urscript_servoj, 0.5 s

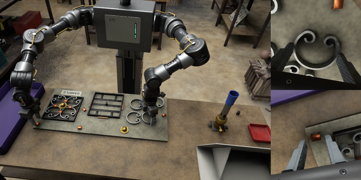R joints 92 26 -116 48 -71 18 24, 656 -378 920, 0 0 -100, -100 -2 0, 38. L joints 98 27 -122 103 -61 1 104, 507 222 899, 0 0 -100, 87 50 0, 86. Torso joints 780. Base. Camera 1251 243 1798, -72 -10 -68, -16 99 2
servoj([1.6030, 0.4528, -2.0326, 0.8398, -1.2425, 0.3135, 0.4176]) # right
rq_move(168) # right
servoj([1.7088, 0.4661, -2.1284, 1.7923, -1.0656, 0.0159, 1.8195]) # left
rq_move(55) # left
set_torso([0.780])
set_base([0.000, 0.000, 0.0000])

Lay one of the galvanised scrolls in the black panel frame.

servoj([1.6050, 0.4570, -2.0301, 0.8478, -1.2434, 0.3101, 0.4202]) # right
servoj([1.7664, 0.4691, -2.1351, 1.8256, -1.0736, 0.0530, 1.8445]) # left
rq_move(81) # left
set_base([0.000, 0.000, -0.0001])
